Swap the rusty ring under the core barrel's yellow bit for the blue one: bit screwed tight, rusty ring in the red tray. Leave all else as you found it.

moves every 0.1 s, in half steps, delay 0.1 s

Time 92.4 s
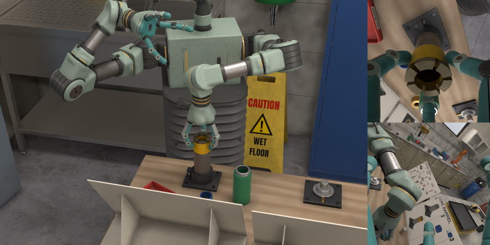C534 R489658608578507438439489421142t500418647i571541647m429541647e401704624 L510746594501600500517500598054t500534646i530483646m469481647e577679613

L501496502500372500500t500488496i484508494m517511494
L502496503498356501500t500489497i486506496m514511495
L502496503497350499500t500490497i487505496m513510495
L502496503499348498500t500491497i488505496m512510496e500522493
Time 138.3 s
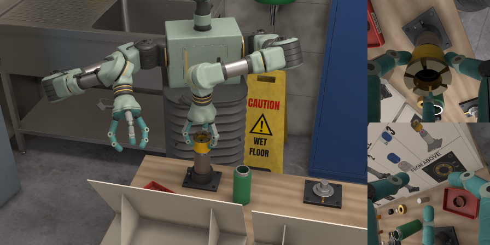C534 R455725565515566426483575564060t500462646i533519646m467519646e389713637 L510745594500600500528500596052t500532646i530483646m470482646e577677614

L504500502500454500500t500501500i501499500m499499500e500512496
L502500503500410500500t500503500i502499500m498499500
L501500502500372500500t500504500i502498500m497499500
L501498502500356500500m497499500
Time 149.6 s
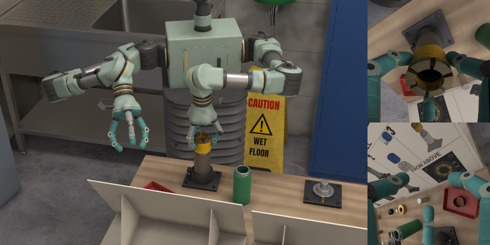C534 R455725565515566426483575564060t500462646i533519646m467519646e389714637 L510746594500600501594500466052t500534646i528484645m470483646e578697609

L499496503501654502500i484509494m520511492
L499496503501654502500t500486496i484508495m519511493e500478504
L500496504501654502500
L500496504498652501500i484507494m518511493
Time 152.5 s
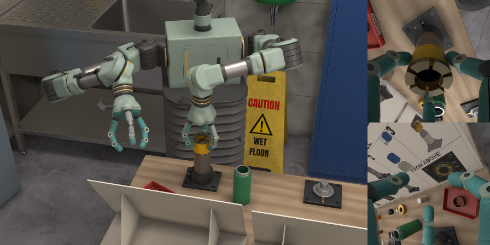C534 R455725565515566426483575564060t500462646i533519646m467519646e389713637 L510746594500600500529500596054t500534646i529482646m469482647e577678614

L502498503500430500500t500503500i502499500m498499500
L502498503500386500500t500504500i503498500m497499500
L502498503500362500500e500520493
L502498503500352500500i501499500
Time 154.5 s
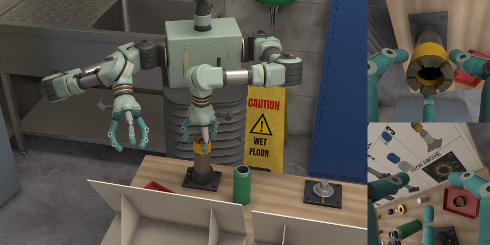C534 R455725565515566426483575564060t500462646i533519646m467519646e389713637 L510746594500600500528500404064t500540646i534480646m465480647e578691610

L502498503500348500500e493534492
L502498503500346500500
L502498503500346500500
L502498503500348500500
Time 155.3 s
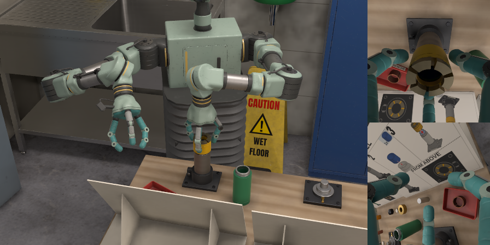C534 R455725565515566426483575564060t500462646i533519646m467519646e389713637 L510746594500600500595500533064t500540646i534480646m465480647e577701608

hold
hold
hold
Lt500496500i497502500m504502500
Lt500495500i496502500m505502500
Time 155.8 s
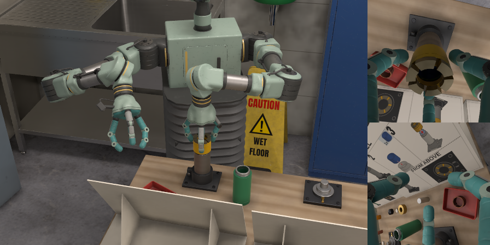C534 R455725565515566426483575564060t500462646i533519646m467519646e389713637 L510746594500600500590500543063t500539646i534480646m465480647e577702608

Lt500495500i496502500m505502500
L502498503500508500500t500495499i494503499m507504498
L502498503500548500500t500485495i482511493m520512492e500500500
L502498503500592500500t500476490i472517486m531518484
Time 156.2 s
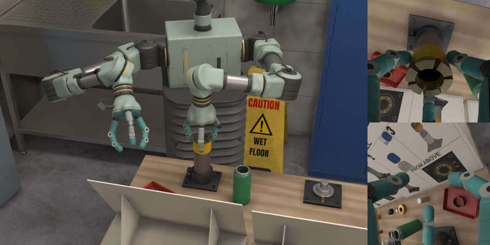C534 R455725565515566426483575564060t500462646i533519646m467519646e389713637 L510746594500600500591500541054t500535646i529483646m469482647e577701608

L502498503500628500500t500479492i476514489m527515487
L502496503500646500500t500482494i480513491m524513490
L502496503500650500500t500484494i482512492m522512491
L501496502500652500500t500485495i483511493m521512492
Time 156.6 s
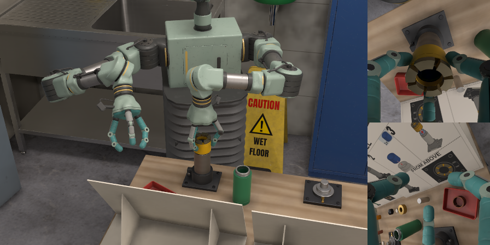C534 R455725565515566426483575564060t500462646i533519646m467519646e389713637 L510746594500600500597500476052t500534646i528483645m470483646e578698608

L499496503500652500500m520511492
L499496503501654502500
L499496503501654502500t500484495
L499498503501652502500t500483495m520511492
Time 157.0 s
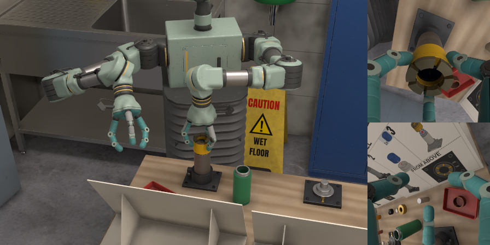C534 R455725565515566426483575564060t500462646i533519646m467519646e389713637 L510746594501600500547500412052t500535646i529484645m470483646e578693609

L500496504498652501500
L500496504498652501500e498482504
L500496504500654500500
L500498504500654500500
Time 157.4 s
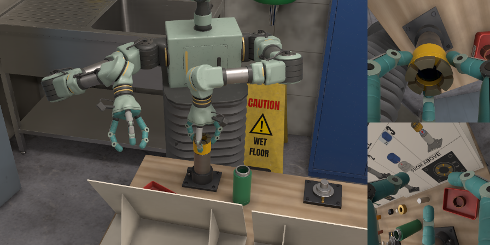C534 R455725565515566426483575564060t500462646i533519646m467519646e389713637 L510746594501600500466500406052t500535646i529484646m471483646e578688611

L500496504500654500500
L499496505500652500500
L499496505500652500500t500485495m518512493
L499496505500652500500
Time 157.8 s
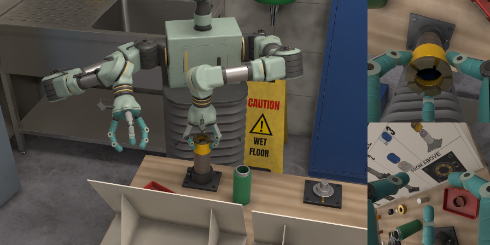C534 R455725565514566426483575564060t500462646i533519646m467519646e389713637 L510746593500600499407500462052t500534646i530483646m471482646e578685611

L500496504500654500500
L501498506502654499500
L501498506502654499500
L501496506502652499500e497496502
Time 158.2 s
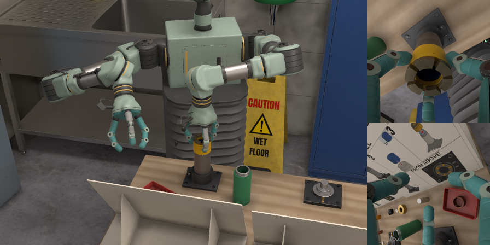C534 R455725565515566426483575564060t500462646i533519646m467519646e389713637 L510747593500600499410500544052t500534646i529483646m471482646e578681612

L501496506500652500500t500486496i483510493m517513493
L501498506500652500500
L501498506500654500500
L501498506502646499500
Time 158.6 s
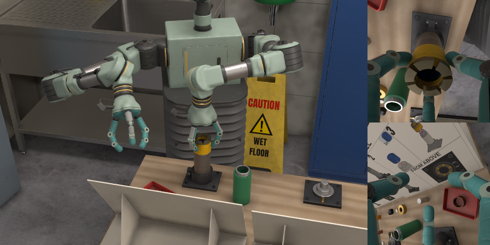C534 R455725565515566426483575564060t500462646i533519646m467519646e389713637 L510747593500600499472501596052t500534646i529483646m470483646e577680613

L501496506502606499500
L503496505500562500500
hold
L503496505500508500500i484512494m519512493
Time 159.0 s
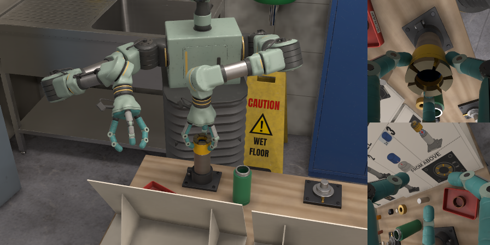C534 R455725565515566426483575564060t500462646i533519646m467519646e389713637 L510747594500600500528500596052t500534646i528482645m469483646e577678614

hold
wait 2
Lt500493498i492506497m510506497
L502496503500490500500t500501500i499500500m500501500
L502496503500452500500t500502500i501499500m499499500
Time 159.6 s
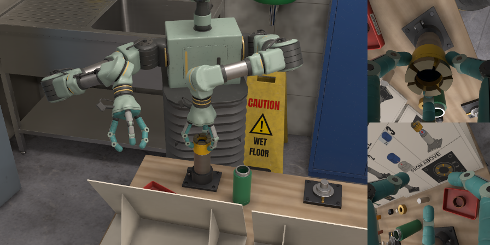C534 R455725565515566426483575564060t500462646i533519646m467519646e389713637 L510747594500600500530500596053t500534646i529482646m470482646e577678614

L502498503500406500500t500503500i502499500m498499500
L502498503500372500500t500503500i502499500m498500500
L502498503500354500500t500502500m498500500
L502498503500350500500i501499500
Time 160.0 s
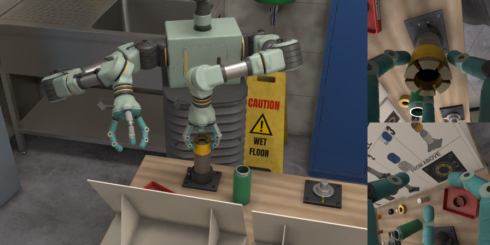C534 R455725565515566426483575564060t500462646i533519646m467519646e389713637 L510747594500600500492500600059t500537646i532481646m467481647e577679613

L501498502500348500500e503520493
L503498501498348501500
L504498502500348500500
L502498503498348501500
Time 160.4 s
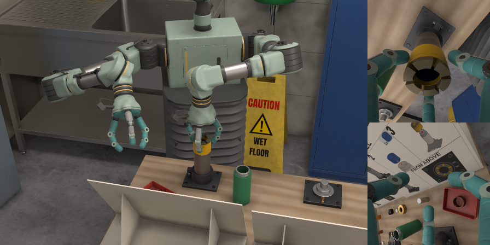C534 R455725565515566426483575564060t500462646i533519646m467519646e389713637 L510747594500600500421500561061t500538646i533480646m466481647e577681613

L502498503500348500500t500501500i501500500
L502498503500346500500
L501498502500346500500e498526492
L502498503500346500500
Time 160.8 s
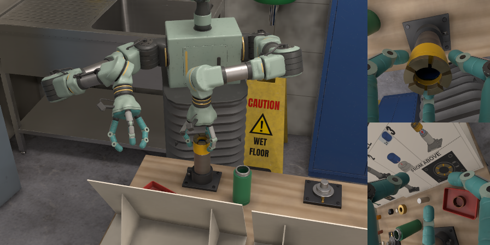C534 R455725565515566426483575564060t500462646i533519646m467519646e389713637 L510747594500600500402500483062t500539646i533480646m466481647e578683612

L501498502500348500500i501500501
L501496502500348500500t500501501
L502496503500348500500
L502496503500348500500
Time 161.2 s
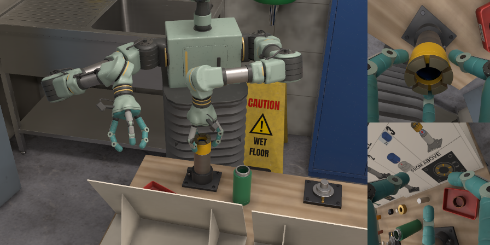C534 R455725565515566426483575564060t500462646i533519646m467519646e389713637 L510747594500600500447500415063t500539646i534480647m466481647e578687611

L502498503500348500500
L501498502500348500500e495534491
L501498502500348500500
L502498503500348500500
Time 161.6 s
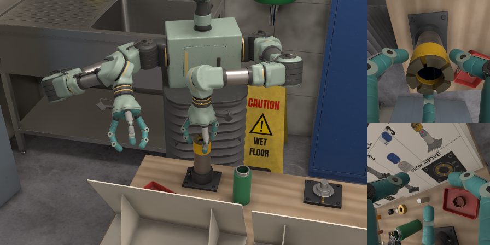C534 R455725565515566426483575564060t500462646i533519646m467519646e389713637 L510746594500600500528500404063t500540647i534480647m466481647e578691610

L502498503500348500500
L502498503500348500500
L501498502500354500500
L501498502500394500500
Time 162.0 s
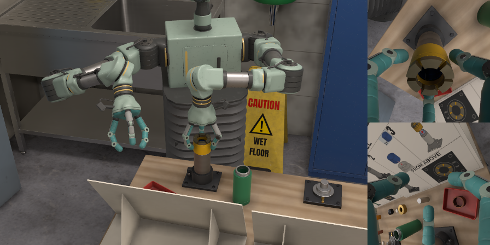C534 R455725565515566426483575564060t500462646i533519646m467519646e389713637 L510747594500600500590500456063t500540647i534480647m466481647e578696609

L501498502500438500500
hold
hold
hold
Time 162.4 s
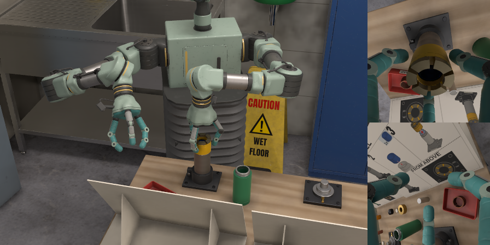C534 R455725565515566426483575564060t500462646i533519646m467519646e389713637 L509747594500600500600500501063t500540647i534480647m466481647e578699608

hold
Lt500494500i495503500m505502500
L504498502500502500500
Lt500494500i495503500m505503500
L502498503500510500500t500498499i499501499m502501499
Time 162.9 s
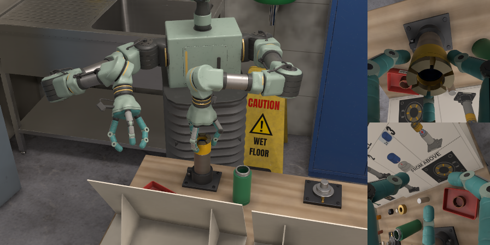C534 R455725565515566426483575564060t500462646i533519646m467519646e389713637 L510747594500600500600500502057t500537647i531482647m468481647e578699608

L502498503500546500500t500488496i486508495m515509495
L502498503500590500500t500477491i473516487m528517487
L502496503500624500500t500470487i466520480m537521479e499480503
L501496502500640500500i467519481
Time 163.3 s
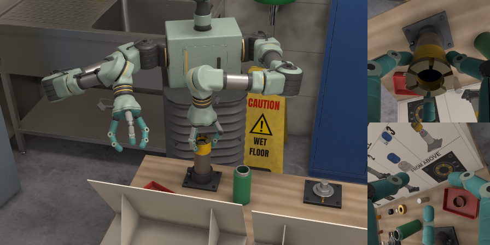C534 R455725565515566426483575564060t500462646i533519646m467519646e389713637 L510747594500600500598500483052t500534646i528484646m469483646e578697609

L501496502500646500500
L499496503500648500500m536520480
L499496503500650500500
L499496503500650500500
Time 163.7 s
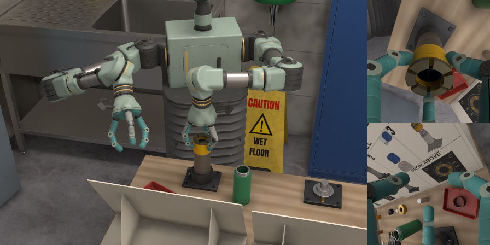C534 R455725565514566426483575564060t500462646i533519646m467519646e389713637 L510747594500600500558500418051t500534646i528484646m470483646e578693609

L499496503500650500500
L500496504500648500500
L500496504500648500500
L499496505501648502500
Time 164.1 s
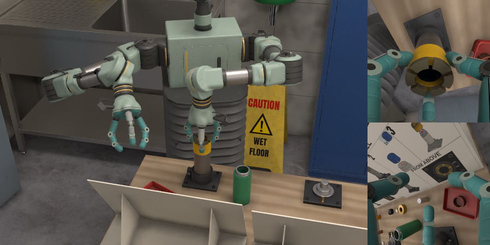C534 R455725565515566426483575564060t500462646i533519646m467519646e389713637 L510747593501600500480500402051t500534646i529484646m471483646e578688610

L499496505501650502500
L499496505501650502500i465517481m534520480e498488504
L499496505500650500500
L500496507500644500500
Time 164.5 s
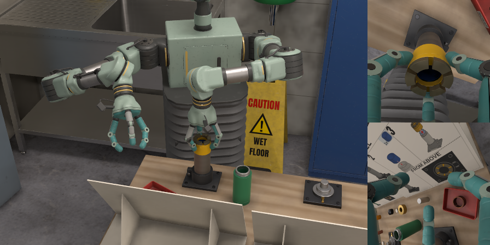C534 R455725564514566426483575564060t500462646i533519646m467519646e389713637 L510747593500600500415500447051t500534646i529484646m471482646e578685611

L500496507500618500500
L500496507500590500500
L500496507501568502500
L500496507501558502500
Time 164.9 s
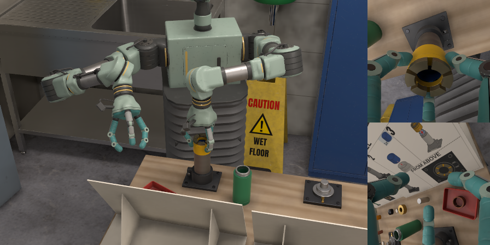C534 R455725564515566426483575564060t500462646i533519646m467519646e389713637 L510747593501600500401501513051t500533646i528483646m470483646e577682612

L502494508501554502500i467521481m536519480
L502494508500550500500
L502494508500542500500
L502494508500532500500t500473489i469522481m538517480
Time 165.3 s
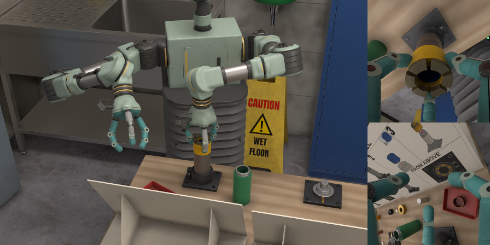C534 R455725564515566426483575564060t500462646i533519646m467519646e389713637 L510747593500600500409500542051t500533646i526482646m468484646e577682612

L502494508500524500500
L503496510500522500500
L502496503500494500500i472525482m540515480
hold
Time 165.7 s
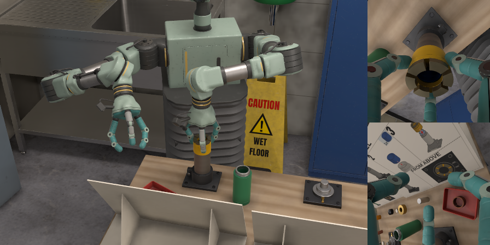C534 R455725564515566426483575564060t500462646i533519646m467519646e389713637 L509747593500600499416500554051t500533646i524479646m467485646e577681613

Li473527482m541513480
Li472526481m541515478
hold
L502496503500508500500
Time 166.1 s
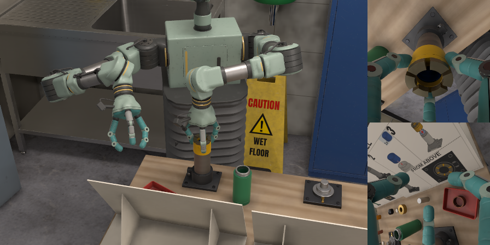C534 R455725565515566426483575564060t500462646i533519646m467519646e389713637 L510747593500600499413500549051t500533646i526481646m469484646e577681612

L502496503500518500500
L502496503500526500500i472527481m541515479
L502496503498530501500
L502496503498528501500i474529481m542512479
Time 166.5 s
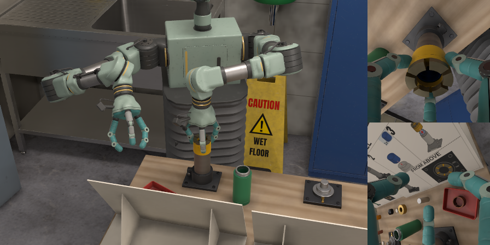C534 R455725565515566426483575564060t500462646i533519646m467519646e389713637 L509747593500600500416500554051t500533646i525480646m468485646e577681613

L503496505500522500500
Li477531481m544509479
hold
Lt499472488i478533481m545507478
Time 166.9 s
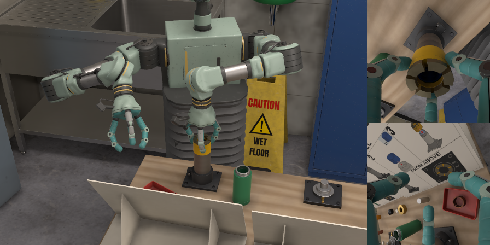C534 R455725565515566426483575564060t500462646i533519646m467519646e389713637 L509747593500600500421500561051t500533646i523478646m466487646e577681613

Lt499472488i479534481m545506478
Lt499479492i480527486m537508484
Lt500493498i493508497m512503497
Lt500501500i500499500m499500500
Lt500502500i502499500m499499500
Lt500503500i503500500m498498500
